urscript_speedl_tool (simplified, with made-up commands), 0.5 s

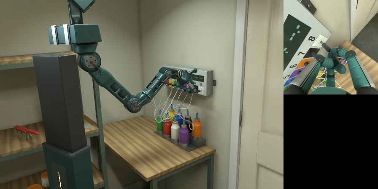R 315 368 1462, 63 76 15, -58 60 -55, 13, tips 0 29 106, 7 4 150, -7 4 150. Base. Camera 755, -1 25 97, 100 5 0

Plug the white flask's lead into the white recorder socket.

speedl(in_tool([0.000, -0.030, 0.024, 0.00, 0.00, 0.00]), a=5)
rq_move(223)
set_thumb([0.000, 0.000, 0.000])
set_index([0.000, 0.000, 0.000])
set_middle([0.000, 0.000, 0.000])
set_base([-0.001, 0.000, -0.001])
